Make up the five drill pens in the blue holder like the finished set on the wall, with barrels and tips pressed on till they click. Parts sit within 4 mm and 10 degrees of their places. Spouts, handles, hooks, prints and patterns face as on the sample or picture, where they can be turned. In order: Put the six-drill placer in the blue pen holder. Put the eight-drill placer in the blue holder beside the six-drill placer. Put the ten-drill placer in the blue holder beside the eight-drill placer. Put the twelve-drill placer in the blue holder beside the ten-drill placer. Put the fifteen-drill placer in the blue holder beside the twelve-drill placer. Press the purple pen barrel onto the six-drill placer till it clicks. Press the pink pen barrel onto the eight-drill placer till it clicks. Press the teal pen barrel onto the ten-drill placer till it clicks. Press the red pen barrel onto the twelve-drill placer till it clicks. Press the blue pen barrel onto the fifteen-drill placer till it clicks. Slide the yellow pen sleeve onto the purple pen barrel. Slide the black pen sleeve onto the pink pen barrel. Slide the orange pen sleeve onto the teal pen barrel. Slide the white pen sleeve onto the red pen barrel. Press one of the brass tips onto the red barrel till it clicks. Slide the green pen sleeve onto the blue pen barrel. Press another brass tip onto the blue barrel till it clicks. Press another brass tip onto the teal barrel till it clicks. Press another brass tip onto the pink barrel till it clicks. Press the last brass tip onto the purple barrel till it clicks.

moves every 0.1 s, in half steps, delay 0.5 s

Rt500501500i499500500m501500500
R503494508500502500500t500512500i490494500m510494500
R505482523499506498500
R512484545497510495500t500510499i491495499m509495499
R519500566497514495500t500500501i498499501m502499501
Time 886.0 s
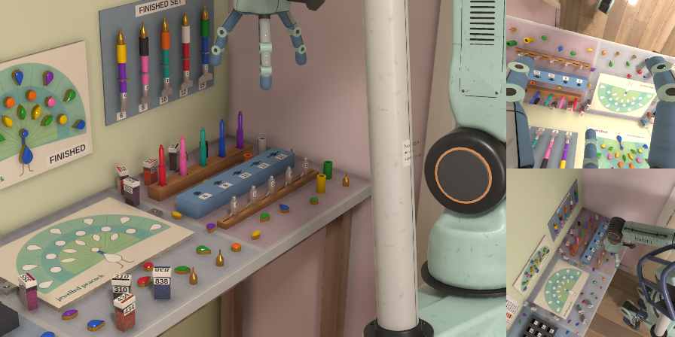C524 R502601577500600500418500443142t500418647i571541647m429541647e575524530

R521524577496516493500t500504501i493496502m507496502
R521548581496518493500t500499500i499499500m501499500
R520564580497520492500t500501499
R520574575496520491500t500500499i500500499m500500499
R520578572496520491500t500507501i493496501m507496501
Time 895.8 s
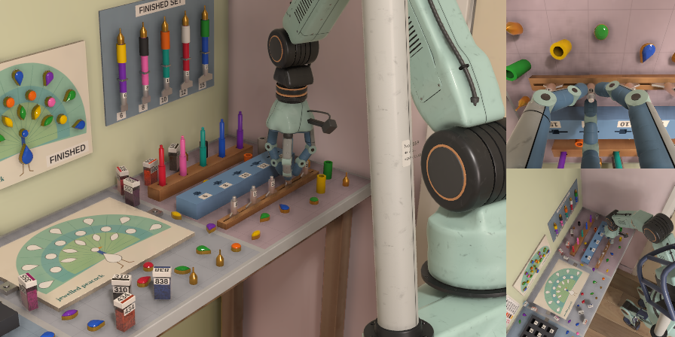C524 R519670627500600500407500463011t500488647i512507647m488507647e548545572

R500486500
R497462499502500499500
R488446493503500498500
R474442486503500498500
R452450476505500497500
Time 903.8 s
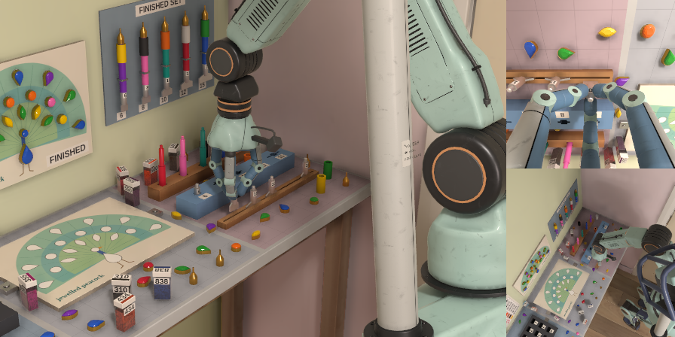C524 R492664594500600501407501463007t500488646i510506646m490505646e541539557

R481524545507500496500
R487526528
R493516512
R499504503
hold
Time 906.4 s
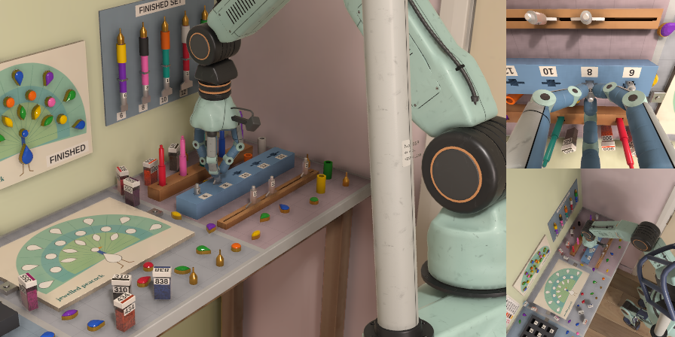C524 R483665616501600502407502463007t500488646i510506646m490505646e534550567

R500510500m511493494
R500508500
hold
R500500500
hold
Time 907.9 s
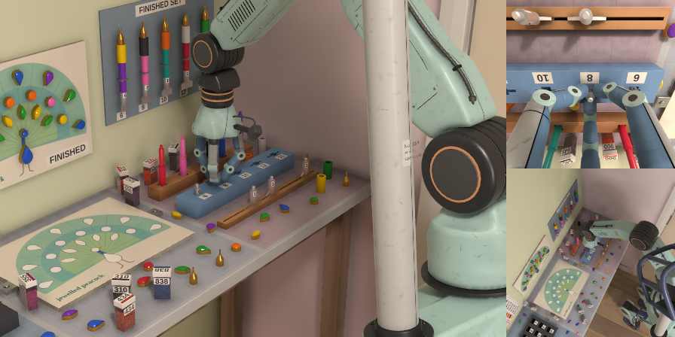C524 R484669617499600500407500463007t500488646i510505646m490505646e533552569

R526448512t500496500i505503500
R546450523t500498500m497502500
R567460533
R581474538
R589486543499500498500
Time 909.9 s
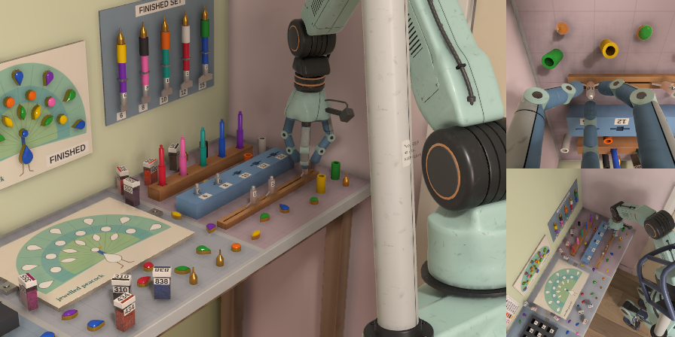C524 R528669638500600500407500463023t500481646i517510646m483510646e551548577

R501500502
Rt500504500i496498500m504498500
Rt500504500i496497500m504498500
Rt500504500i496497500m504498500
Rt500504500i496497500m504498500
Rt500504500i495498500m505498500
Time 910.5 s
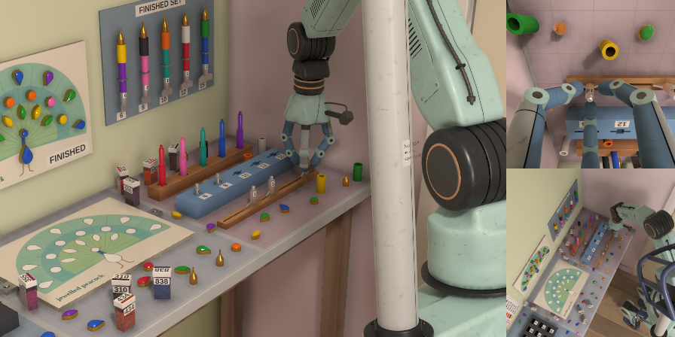C524 R528670638500600500407500463022t500481646i516509646m483509646e551548578

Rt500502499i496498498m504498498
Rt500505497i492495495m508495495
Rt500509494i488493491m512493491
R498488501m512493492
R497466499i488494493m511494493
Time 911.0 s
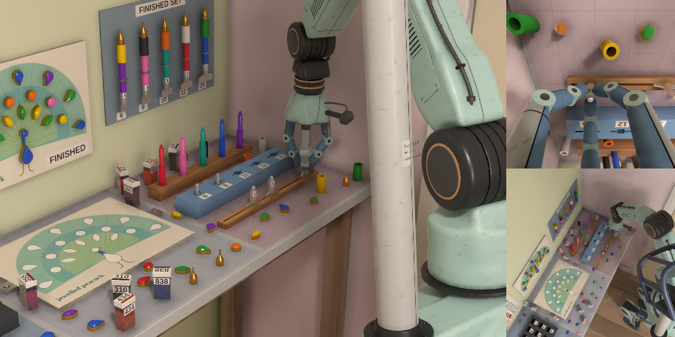C524 R528670638500600500407500463010t500488647i511506647m488507647e551548578

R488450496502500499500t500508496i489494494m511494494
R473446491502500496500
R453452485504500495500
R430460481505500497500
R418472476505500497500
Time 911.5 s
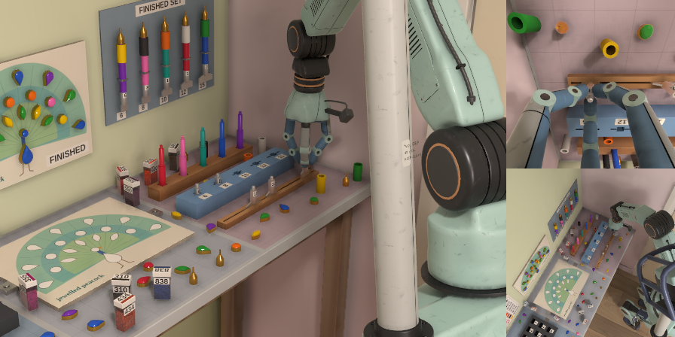C524 R527668638500600500407500463007t500488646i510505646m490505646e551548577

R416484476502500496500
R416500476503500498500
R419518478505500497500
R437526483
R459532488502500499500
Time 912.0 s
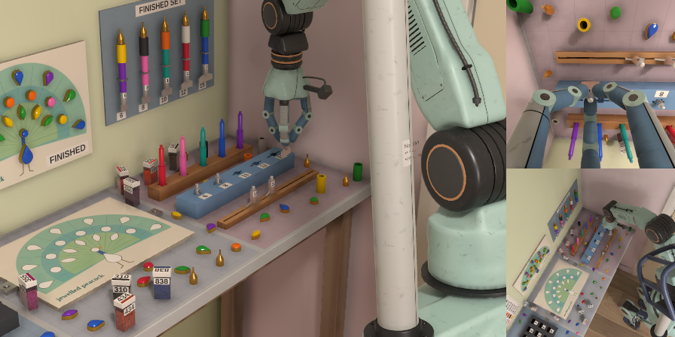C524 R515655634503600504407504463007t500488646i510505646m490506646e550543570

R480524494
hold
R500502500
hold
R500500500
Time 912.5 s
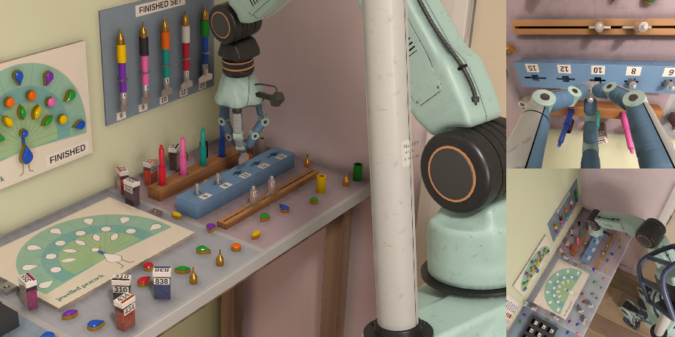C524 R495658629506600507407508463007t500488646i510505646m490506646e539547569

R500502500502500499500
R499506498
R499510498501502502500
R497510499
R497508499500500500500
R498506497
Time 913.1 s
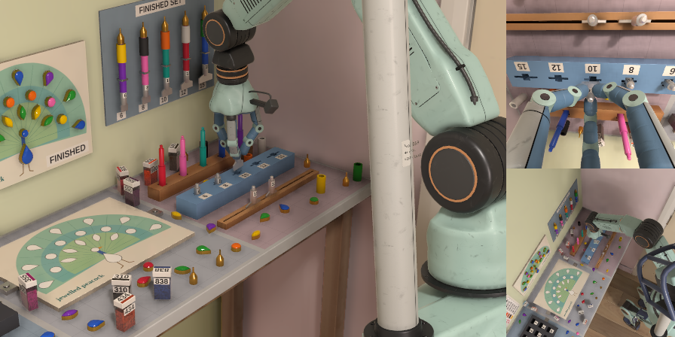C524 R493660628506600507407509463007t500488646i510505646m490506646e537549570

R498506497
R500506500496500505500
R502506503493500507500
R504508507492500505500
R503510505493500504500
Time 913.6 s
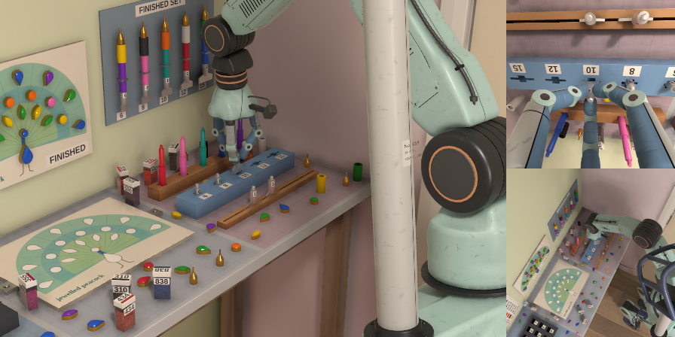C524 R493663628506599508407509464007t500488646i510505646m490506646e537550570

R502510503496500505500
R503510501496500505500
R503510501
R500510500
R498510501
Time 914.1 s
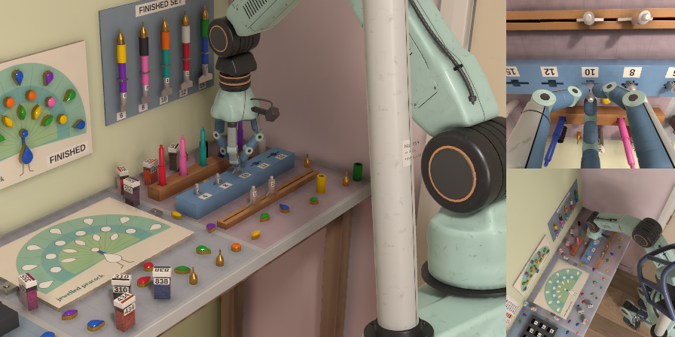C524 R493665628502600503407503464007t500488646i510505646m490506646e537551572

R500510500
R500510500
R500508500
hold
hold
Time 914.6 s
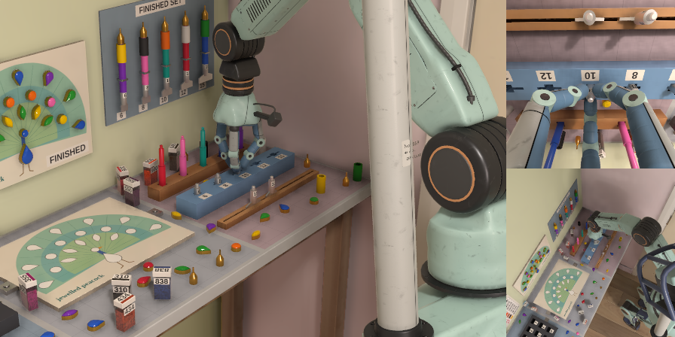C524 R493667629500600501407500464007t500488646i510505646m490506646e537552574

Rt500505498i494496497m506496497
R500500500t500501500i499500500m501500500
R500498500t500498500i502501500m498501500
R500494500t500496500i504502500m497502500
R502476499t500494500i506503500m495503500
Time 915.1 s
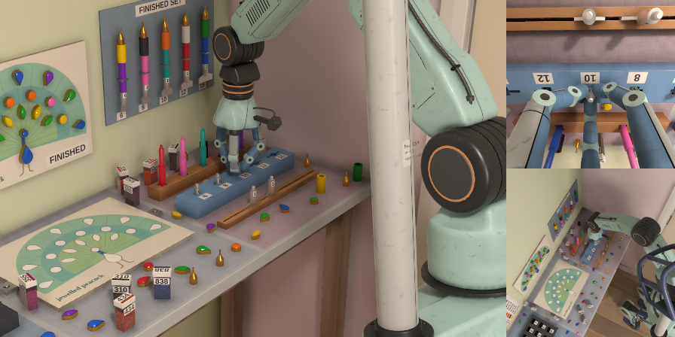C524 R493669629500600501407500464007t500488646i510505646m490506646e537553574

R505456497t500494500i506503500m495503500
R517450486i504503500
R531454475499500498500
R546468464
R556488457
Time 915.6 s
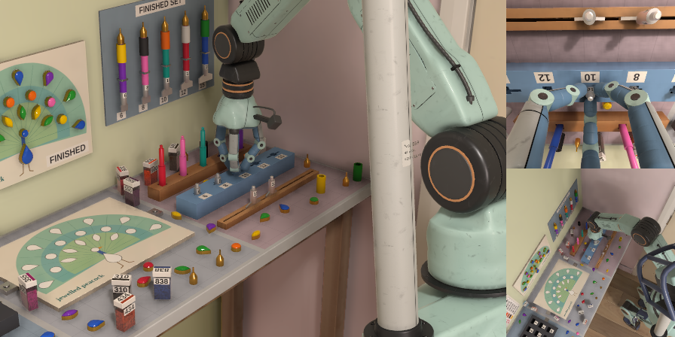C524 R493668629500600501407500464013t500485646i513507646m487507646e537553574

R554512458
R545530466
R528542480
R512548490
R504542495
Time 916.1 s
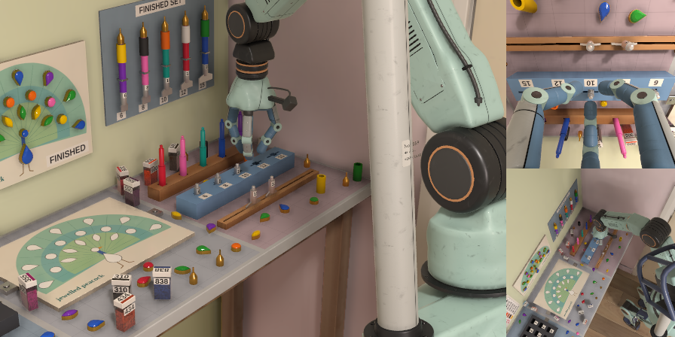C524 R501657622500600501407500463024t500480646i517510646m483510646e543544567

R502530499
R500516500
hold
hold
Rt500504500i496498500m504498500
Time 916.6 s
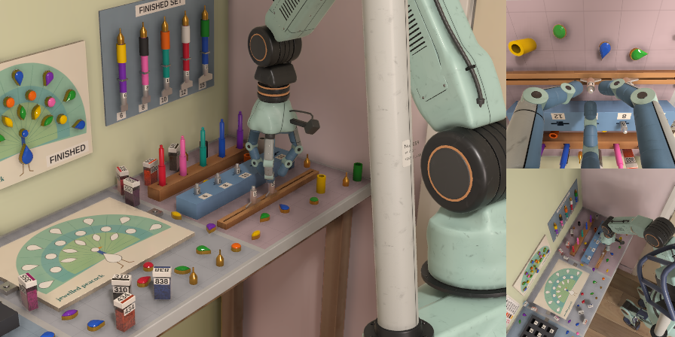C524 R510667616500600500407500464024t500480646i517510646m483510646e546541565

hold
R498500501i496498500m504498500
Rt500504500i496498500m504498500
Ri496498500m504498500
Rt500504500i496498500m504498500
Rt500504500i496497500m504498500
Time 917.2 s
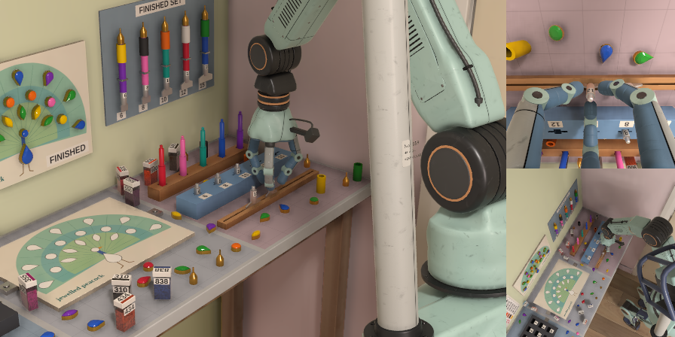C524 R510670615500600500407501464021t500482646i516509646m484509646e545543567

Rt500499500i499499499m501499499
Rt500503498i495497497m506497497
Rt500507496i490494494m510494494
R500496500t500510495i488493493m512493493
R501480502
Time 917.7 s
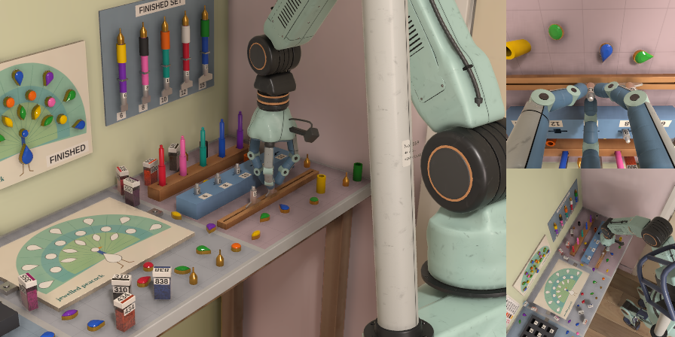C524 R510670616500600500407501464010t500487646i511507647m489506647e545543567

R499462506
R492448522502500499500t500508496
R487446542504500495500
R481454560504500495500
R477468572505500497500
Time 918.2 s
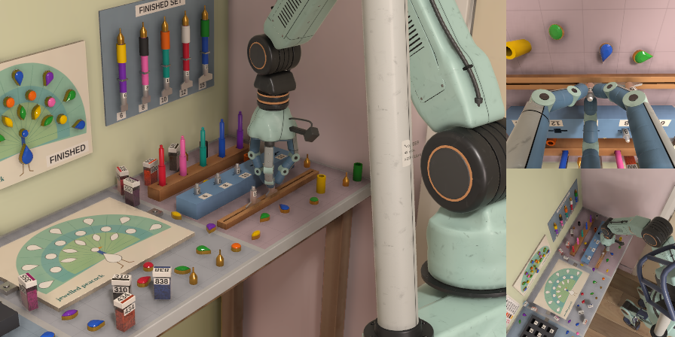C524 R510669616501600500407501464007t500488646i510506646m491505646e545543567

R477492572505500497500
R478512566505500497500
R485524550505500497500
R489526531
R494516513
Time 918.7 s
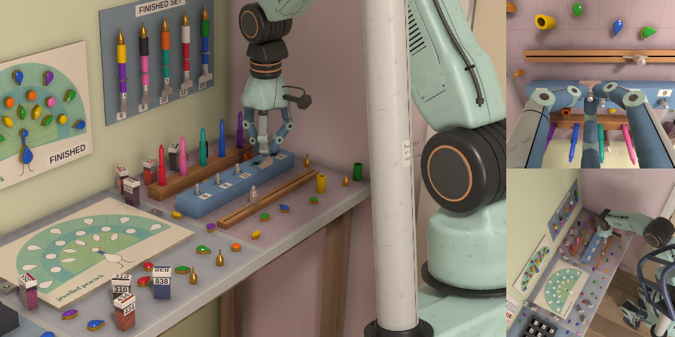C524 R506656626503600503407504464007t500488646i510506646m491505646e546542566

R499504503503500501500
hold
hold
hold
R498504501500498500500
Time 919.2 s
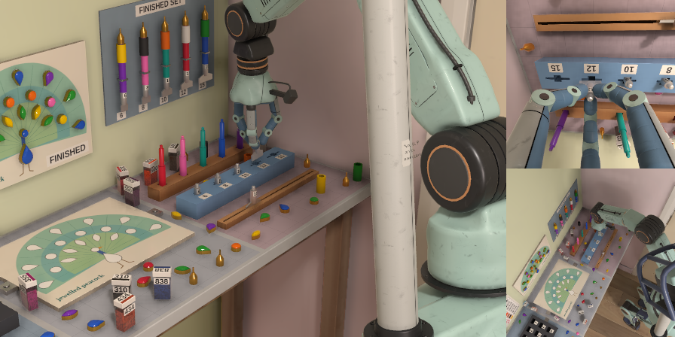C524 R502660640506600506407507464007t500488646i510506646m491505646e541551575

R498510501
R497510499500498500500
R499508498
R499508498
R498506497
R499506498498500501500
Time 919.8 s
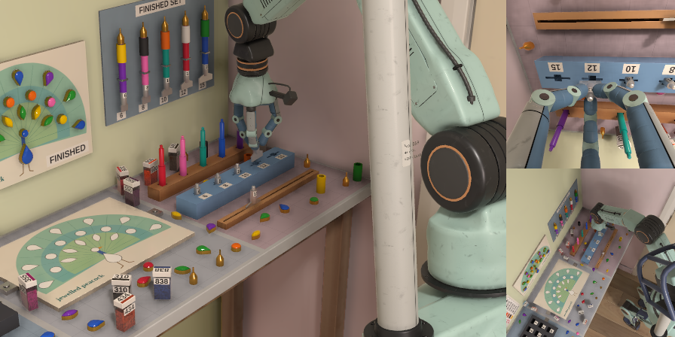C524 R502660640505600507407508463007t500488646i510506646m491505646e541551575

R501506502495500503500
R502508503493500504500
R502508503494500506500
R502510503494500506500
R504510502495500503500
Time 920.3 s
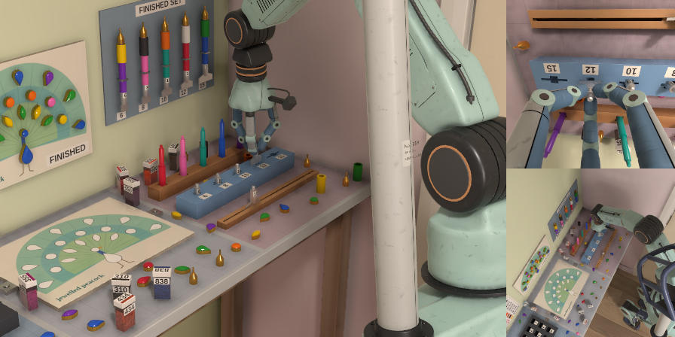C524 R501663640505600507408508462007t500488646i510506646m491505646e540552576

R501510502
R500510500
R500510500
R500510500
R500510500
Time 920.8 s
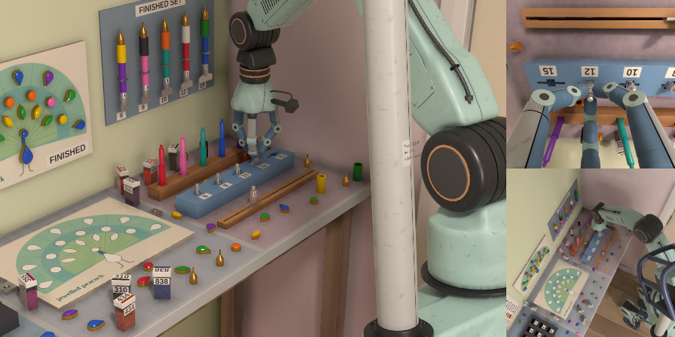C524 R502665640501600502407502462007t500488646i510506646m491505646e540554578

R500510500
hold
R500502500
hold
hold
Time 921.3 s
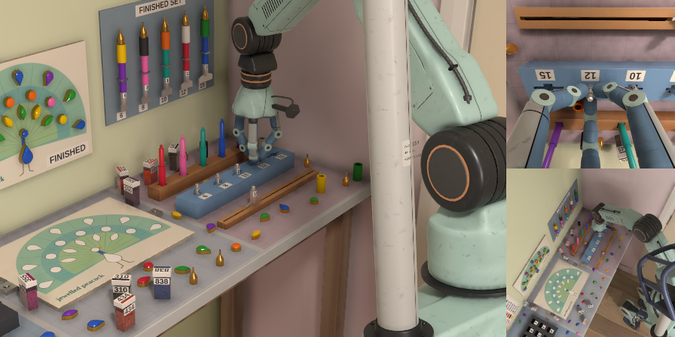C524 R502668640501600501407501462007t500488646i510506646m491505646e540555579

R500500500t500505498i494496497m506496497
Rt500501500i499500500m501500500
R500498500t500498500i502501500m498501500
R500494500t500496500i503502500m497502500
R499478498t500494500i506503500m493504500
R500460493t500494500
R500450474t500497500
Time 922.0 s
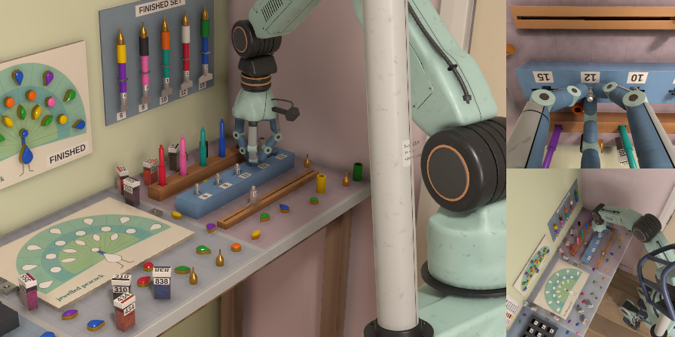C524 R502669640501600501407501462007t500488646i510506646m491505646e540556580

R499450451498500501500i502501500
R498462427
R499476413
R497492407
R497508407
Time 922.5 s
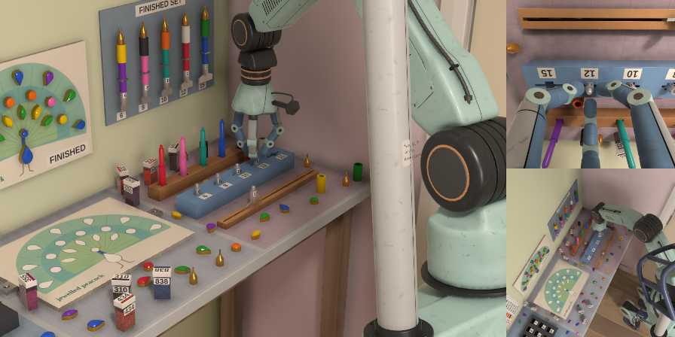C524 R502664640501600501407501462020t500481646i515509646m485509647e541553578

R498526416497502499500
R497538433
R497544459
R500546481
R501538494
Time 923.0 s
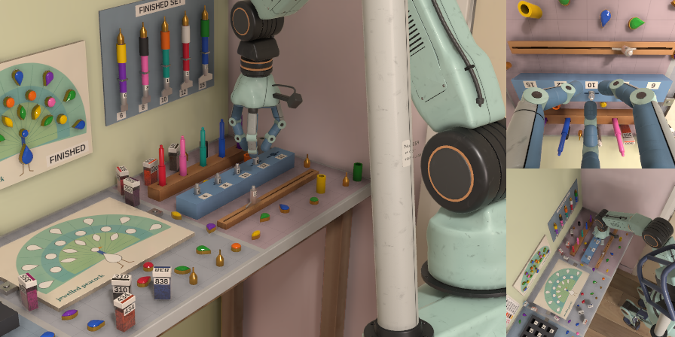C524 R502656620500600501407500462024t500480646i517510647m483510647e545541564

R500528500
R500514500
hold
hold
hold
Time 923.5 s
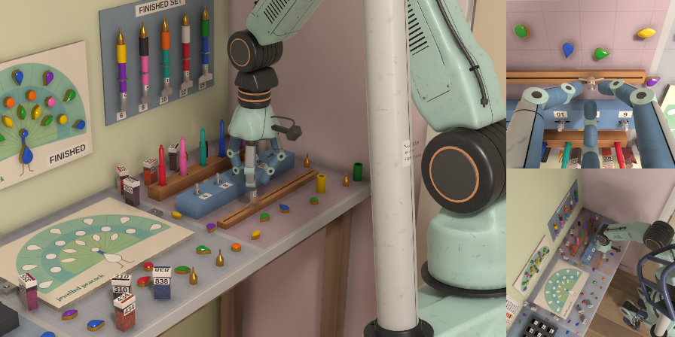C524 R501666604500600500407500463024t500480646i517510647m483510647e543540561

Rt500504500i496498500m505498500
R499500503
Rt500504500i496498500m505497500
Rt500504500i496498500m505497500
Rt500504500i496498500m505497500
Rt500504501i496497500m505497500
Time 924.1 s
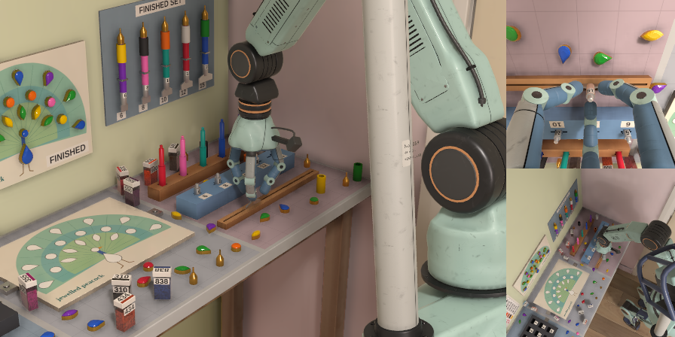C524 R501670604500600500407500463024t500480646i517510647m483510647e542542562

Rt500504500i499500499m501499499
Rt500502499i496498498m504497498
Rt500505496i491495495m509495494
Rt500508495i487492493m514492492
R500486500i487493492
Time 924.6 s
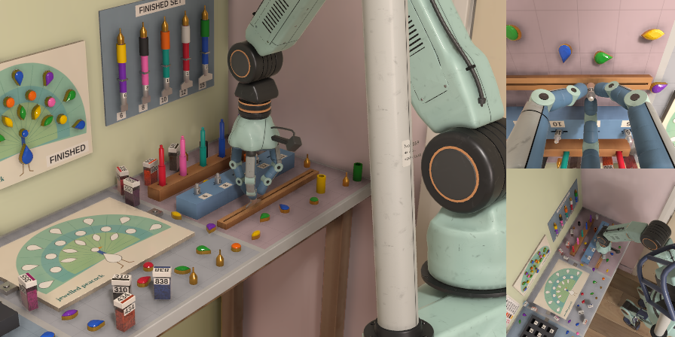C524 R501670604500600500407500463010t500487646i512507647m489506647e542542563

R501462502
R502446511502500499500i488494493
R505442526
R511450547502500499500
R517462570503500498500
R517472586
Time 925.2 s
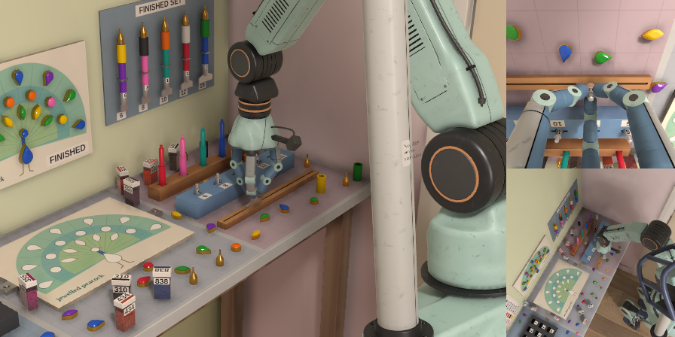C524 R501668605500600500407500463007t500488646i511506646m491505646e542541562

R519482592502500496500
R521490596
R521498596503500498500
R519510592503500498500
R517524586503500498500
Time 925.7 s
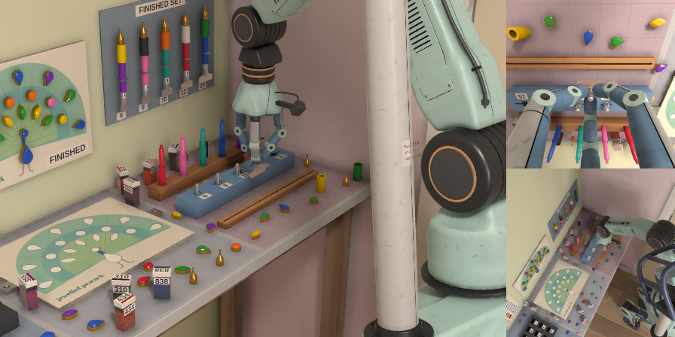C524 R503655615501600502407502463007t500488646i510506646m491505647e547539561

R515532569503500498500
R510534546
R505526523504500500500
hold
hold
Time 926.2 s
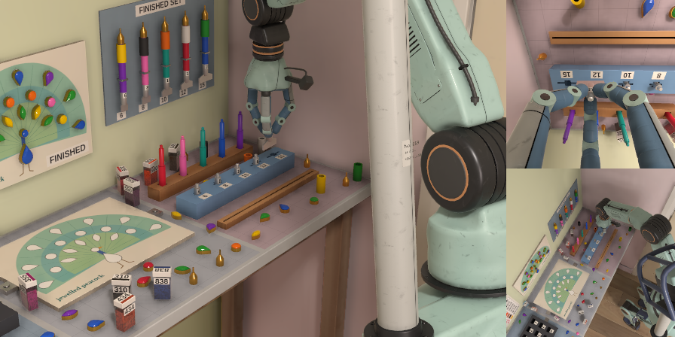C524 R509653641504600503407504463007t500488646i510506646m491505647e546547573

hold
hold
R498502501500498500500
R498506501501494502500
R498510501
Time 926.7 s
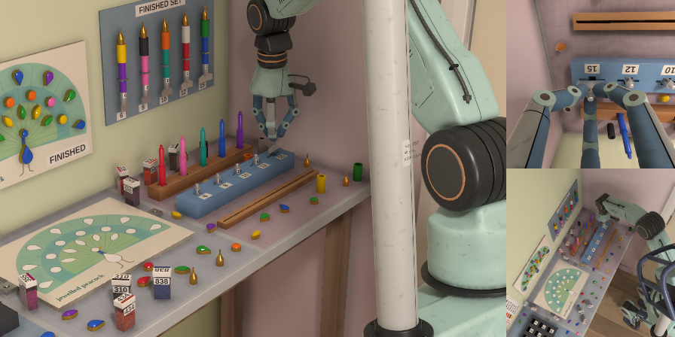C524 R512660652505600505407506463007t500488646i510506646m491505647e544555581

R498510501
R499508498
R498506497
R498506497498498501500t500509496m513495493
R500506500497498502500
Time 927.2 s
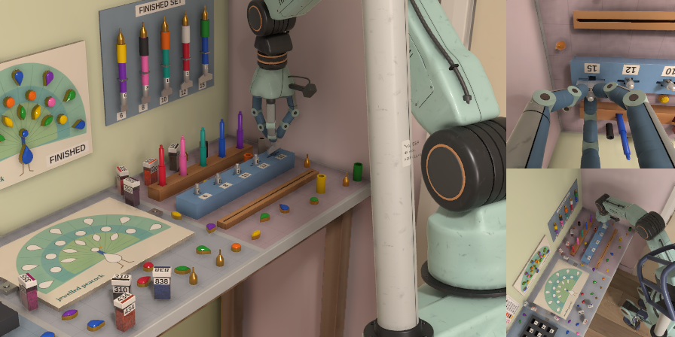C524 R511661652504600506408506461007t500488646i510506646m491505647e544555581

R502508503495500503500
R502510503493502504500
R502510503496500505500
R501508502498500504500
R501510502497500502500
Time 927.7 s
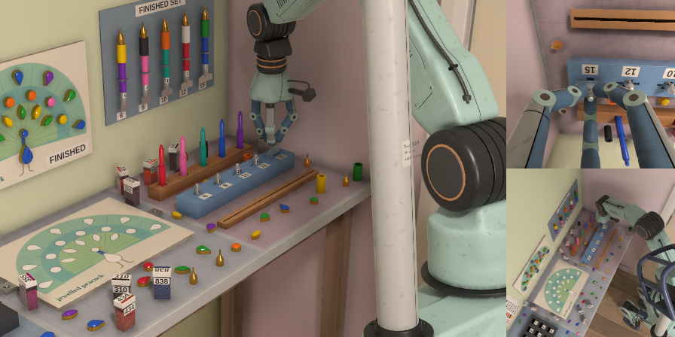C524 R511663652503600505408505460007t500488646i510506646m491505647e544556582

R501510502
R500510500
R500510500
R500510500
R500510500
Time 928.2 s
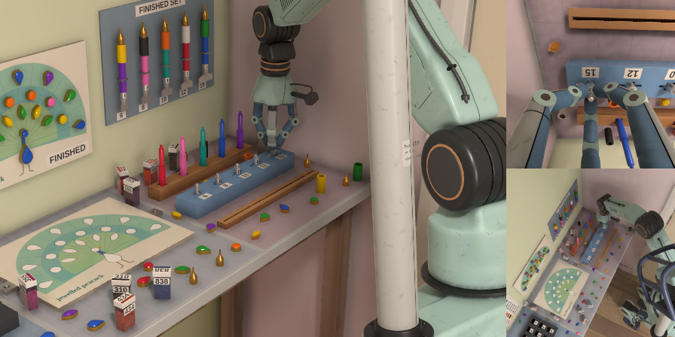C524 R511665652500600501408500461007t500488646i510506646m491505647e544558584

R500508500
hold
hold
Rt500507497i491495496m510495495
R500498500t500502499i497498499m503498499
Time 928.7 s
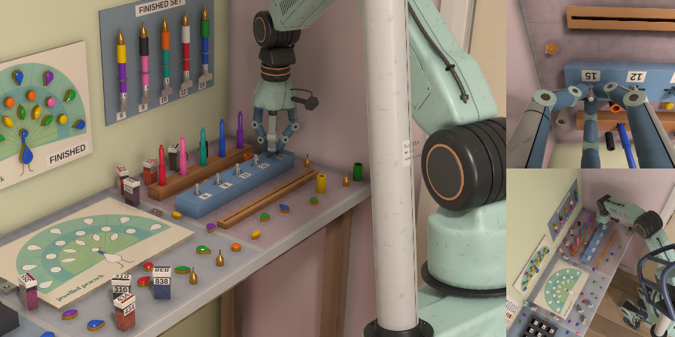C524 R512668652500600500408500460007t500488646i510506646m491505647e544559585

Rt500499500i501500500m499501500
R500492500t500497500i502501500m497502500
R498468501t500495499i504502499m496503499
R495440503t500491500i507504499m492505499
R481420515500502500500t500494501i506503500m493504500
R465412527
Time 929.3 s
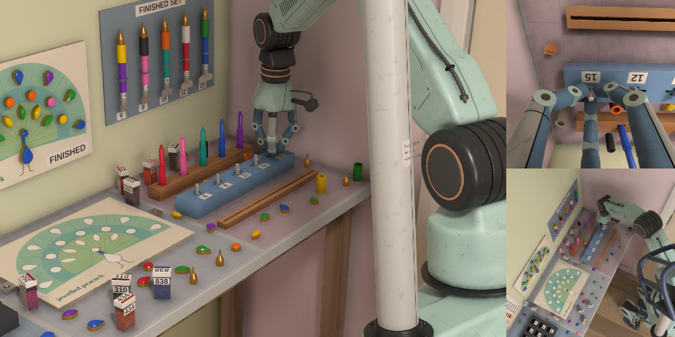C524 R512669652500600500408500460008t500488646i511506647m490506647e544560586

R451428539499502498500m498501500
R440450548
R444486546500502500500
R454518536500502500500
R470540524
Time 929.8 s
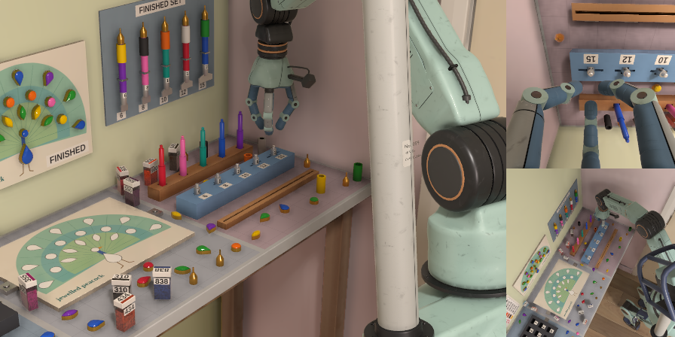C524 R509654655500600501408500461025t500479647i518510646m483510646e545556583

R488554510
R497566502
R500570500
R500554500
R500528500
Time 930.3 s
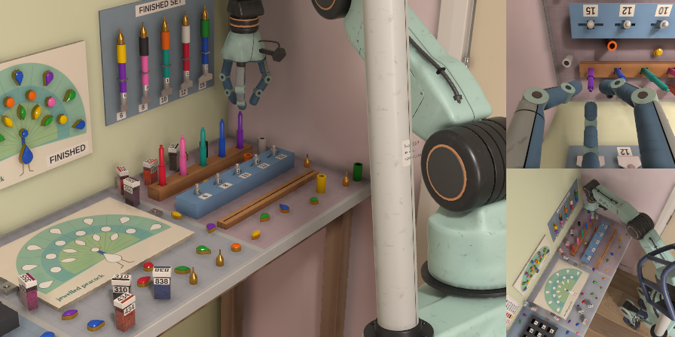C524 R495649666501600500407500463026t500479647i518510646m482511646e538570590

R500510500
hold
hold
Rt500506499i496498500m504498500
hold
